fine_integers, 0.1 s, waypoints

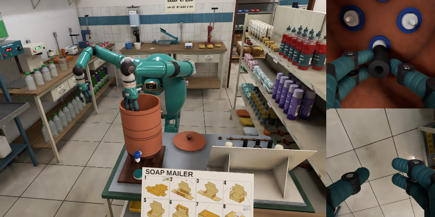R 307 -474 980, 0 0 -100, 2 100 0, 28, tips 0 -23 145, 12 22 146, -12 22 147. L 607 111 1136, 0 -1 -100, 51 86 -1, 17, tips 0 17 145, 12 -17 146, -12 -16 146. Base. Camera 1433 622 1666, -81 -34 -47, -36 93 -4
30747,-47386,97969,-289,-31370,49,2792,0,-2302,14508,1152,2208,14642,-1151,2194,14669,60702,11101,113646,8359,30252,-194,1666,0,1730,14511,1151,-1669,14631,-1152,-1624,14620,0,0,0

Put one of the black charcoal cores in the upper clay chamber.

30819,-47419,97955,-303,-31437,-37,2815,0,-2322,14501,1152,2215,14639,-1152,2233,14670,60730,11103,112691,8338,30203,-6,222,0,1198,14347,1152,-1201,14491,-1151,-1194,14487,19,-38,4
